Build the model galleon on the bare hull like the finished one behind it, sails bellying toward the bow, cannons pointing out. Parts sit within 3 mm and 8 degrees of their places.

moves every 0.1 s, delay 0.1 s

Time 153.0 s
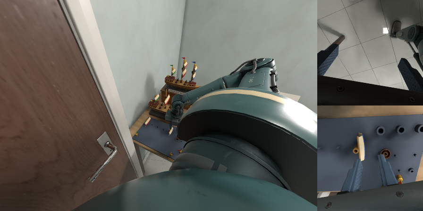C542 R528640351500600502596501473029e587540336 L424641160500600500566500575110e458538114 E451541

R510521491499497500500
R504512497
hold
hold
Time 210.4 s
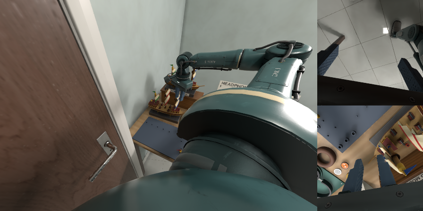C542 R533597374500600502439499579026e592528330 L424641161500600500566500575110e458537114 E451541

R500516478500468501500e505495493
R500516478500468500500
R501516479500468500500
R501516479500468500500
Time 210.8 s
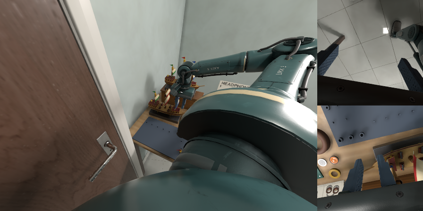C542 R533604364499600502409499541026e594525327 L424640160500600500566500575110e458537114 E451541

R501516478500468500500
R501515478500468500500
R501516478500468500500
R501516478500468500500
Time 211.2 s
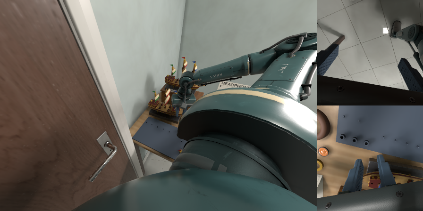C542 R533611355499600502400499492026e594523326 L424640160500600500566500575110e458537114 E451541

R501516478500468500500
R501516479500468500500
R501516479500468500500
R501516478500468499500
